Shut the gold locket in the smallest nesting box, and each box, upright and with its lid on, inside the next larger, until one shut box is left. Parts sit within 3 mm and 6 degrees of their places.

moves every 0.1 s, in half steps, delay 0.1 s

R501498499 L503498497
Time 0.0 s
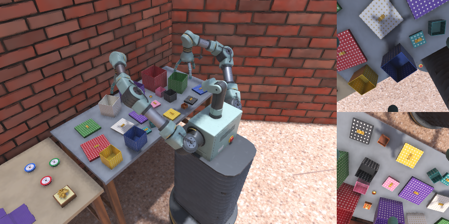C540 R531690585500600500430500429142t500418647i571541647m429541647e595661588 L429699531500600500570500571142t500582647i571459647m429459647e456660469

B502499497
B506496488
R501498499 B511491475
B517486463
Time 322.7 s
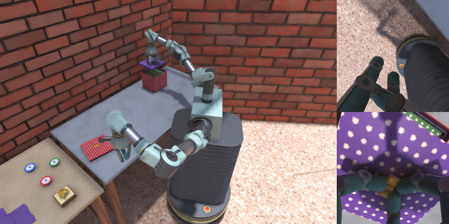C540 R463716667499600500575501434012t500483632i510507631m490507631e521678633 L445713419500600500445500583032t500466630i516486657m485493655e498679381

R403554387
R406562390
R418570404
R431578419
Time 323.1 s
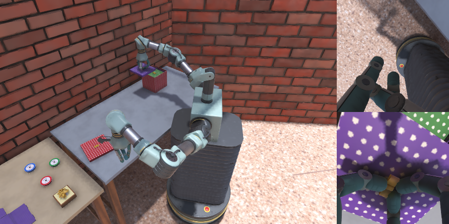C540 R445723648500600500575500434012t500483632i510507631m490507631e511681628 L444713419500600500445500583032t500466630i516486657m485493655e498679381

R451586441497500500500
R468588461
R482584478
R493578488
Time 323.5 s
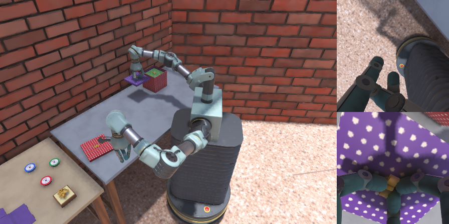C540 R435737637500600500576500434012t500483632i510507631m490507631e504690626 L444713419500600500445500583032t500466630i516486657m485493655e498679381

R500572494
R503570497
R503568500
R503566500
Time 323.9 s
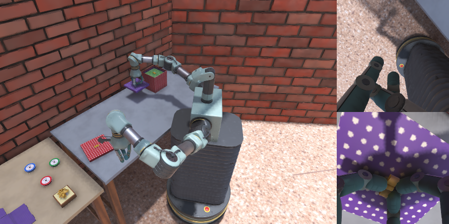C540 R433751635500600499575499434012t500483632i510507631m490507631e504697628 L444713419500600500445500583032t500466630i516486657m485493655e498679381

R503566500
R503564500
R503556500
R503542500
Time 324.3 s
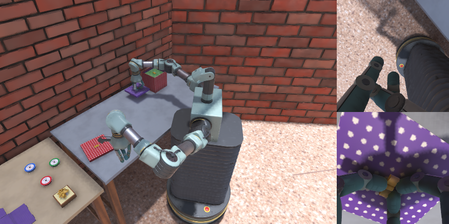C540 R433763635500600499576499434012t500483632i510507631m490507631e504704630 L444713419500600500445500583032t500466630i516486657m485493655e498679381

R503524500
hold
hold
hold
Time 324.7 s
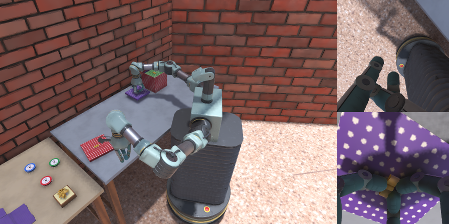C540 R433769635500600499575499434012t500483632i510507631m490507631e504707630 L444713419500600500445500583032t500466630i516486657m485493655e498679381

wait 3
R504498501
hold
Rt500507495m500494498
hold
hold
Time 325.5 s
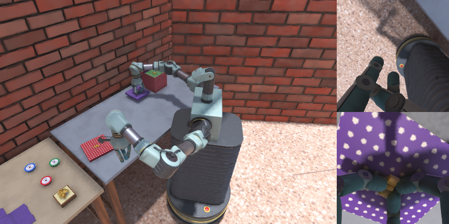C540 R434769635500600499575499434012t500483632i510507631m490507631e504708630 L444713419500600500445500583032t500466630i516486657m485493655e498679381

R501500499
R501504499
R501508499501502501500
R503510500
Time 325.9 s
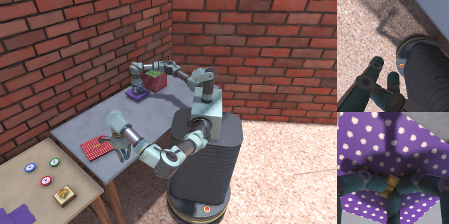C540 R433769635500600499576499434012t500483632i510507631m490507631e504708630 L444713419500600500445500583032t500466630i516486657m485493655e498679381

R503512500
R503512500
R503512500
R503512500
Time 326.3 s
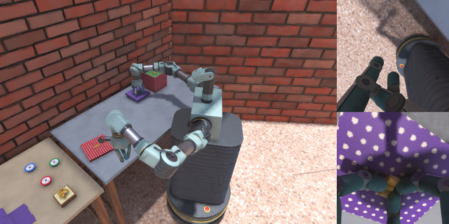C540 R433772635500600500575500434012t500483632i510507631m490507631e504709630 L444713419500600500445500583032t500466630i516486657m485493655e498679381

R503512500
R503512500
R503510500
R503508500
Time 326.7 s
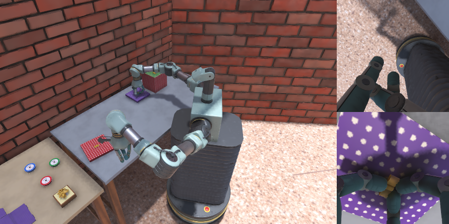C540 R433774635500600500575500434012t500483632i510507631m490507631e504711631 L444713419500600500445500583032t500466630i516486657m485493655e498679381

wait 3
Rt500505497i500497499m501496499
R501496499t500502499i500499500m500499500
R501494499t500499500i501500500m499500500
R501492499t500497500i502501500m498501500
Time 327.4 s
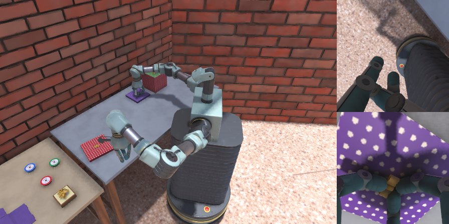C540 R434776635500600500575500434012t500483632i510507631m490507631e504711631 L444713419500600500445500583032t500466630i516486657m485493655e498679381

R503482500t500496500i503502500m497502500
R503470500t500496500i505503500m495503500
R503456500t500494501i510505501m490505501
R503450500
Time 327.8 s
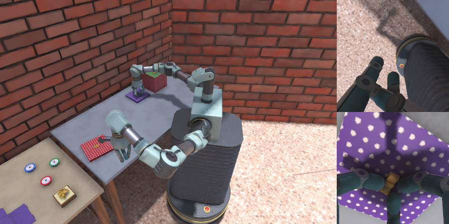C540 R433773635499600500575500434019t500479632i513509631m487509631e504710630 L444713419500600500445500583032t500466630i516486657m485493655e498679381

R503454500
R504466498t500499500
R504480498501498499500i502500500
Rm499500500
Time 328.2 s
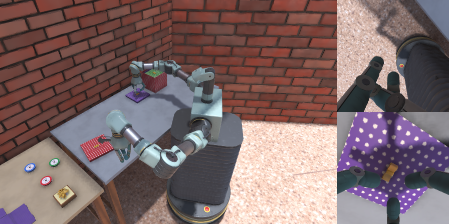C540 R433766635499600500575500434035t500474633i521513632m479513632e505706630 L444713419500600500445500583032t500466630i516486657m485493655e498679381

hold
hold
R503514500
R501530499499502501500
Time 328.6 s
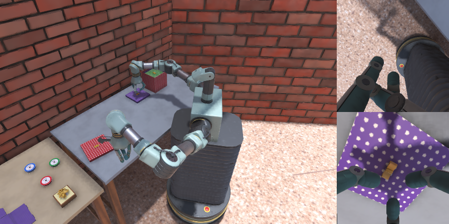C540 R434765635500600500576500434036t500474633i523513632m478513633e504705630 L444713419500600500445500583032t500466630i516486657m485493655e498679381

R504544498
R503546500
R503538500
R503528500
